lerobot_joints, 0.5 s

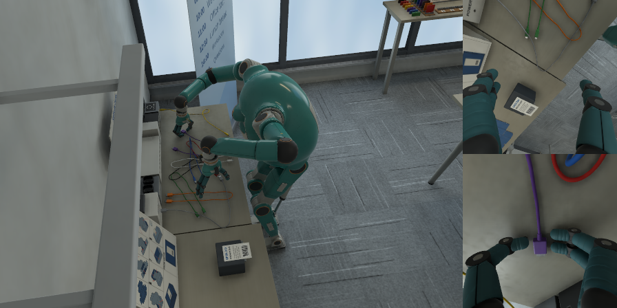R joints 57 56 -44 107 60 -95 16, 457 -241 750, 3 -7 -100, 78 62 -2, 31, tips 0 -25 130, 12 23 130, -12 24 131. L joints 83 122 -60 126 -68 82 -122, 331 423 995, 1 1 -100, -86 -51 -1, 126, tips 0 75 145, 12 -74 147, -12 -74 147. Torso joints 430. Base. Camera 343 1630 2312, -6 -72 -69, -99 13 -5
{"right_j1.pos": 56.6, "right_j2.pos": 55.5, "right_j3.pos": -43.8, "right_j4.pos": 107.5, "right_j5.pos": 60.2, "right_j6.pos": -95.4, "right_j7.pos": 15.8, "right_grip.pos": 24, "right_thumb_x.pos": 0.0, "right_thumb_y.pos": -24.5, "right_thumb_z.pos": 129.6, "right_index_x.pos": 11.5, "right_index_y.pos": 22.7, "right_index_z.pos": 130.1, "right_middle_x.pos": -11.5, "right_middle_y.pos": 23.6, "right_middle_z.pos": 131.0, "left_j1.pos": 83.3, "left_j2.pos": 121.9, "left_j3.pos": -60.0, "left_j4.pos": 126.0, "left_j5.pos": -68.3, "left_j6.pos": 82.1, "left_j7.pos": -121.6, "left_grip.pos": 100, "left_thumb_x.pos": 0.0, "left_thumb_y.pos": 75.1, "left_thumb_z.pos": 145.4, "left_index_x.pos": 11.5, "left_index_y.pos": -74.1, "left_index_z.pos": 146.5, "left_middle_x.pos": -11.5, "left_middle_y.pos": -74.1, "left_middle_z.pos": 146.5, "t1.pos": 430.2, "forward.pos": 0.0, "left.pos": 0.0, "turn_left.pos": 0.0}

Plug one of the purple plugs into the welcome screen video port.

{"right_j1.pos": 56.6, "right_j2.pos": 55.5, "right_j3.pos": -44.0, "right_j4.pos": 107.2, "right_j5.pos": 60.0, "right_j6.pos": -95.4, "right_j7.pos": 15.8, "right_grip.pos": 12, "right_thumb_x.pos": 0.0, "right_thumb_y.pos": -18.4, "right_thumb_z.pos": 129.6, "right_index_x.pos": 11.5, "right_index_y.pos": 14.5, "right_index_z.pos": 130.7, "right_middle_x.pos": -11.5, "right_middle_y.pos": 13.0, "right_middle_z.pos": 131.0, "left_j1.pos": 83.3, "left_j2.pos": 121.8, "left_j3.pos": -59.9, "left_j4.pos": 126.0, "left_j5.pos": -68.3, "left_j6.pos": 82.2, "left_j7.pos": -121.5, "left_grip.pos": 100, "left_thumb_x.pos": 0.0, "left_thumb_y.pos": 75.1, "left_thumb_z.pos": 145.4, "left_index_x.pos": 11.5, "left_index_y.pos": -74.1, "left_index_z.pos": 146.5, "left_middle_x.pos": -11.5, "left_middle_y.pos": -74.1, "left_middle_z.pos": 146.5, "t1.pos": 430.0, "forward.pos": 0.1, "left.pos": 0.0, "turn_left.pos": 0.0}
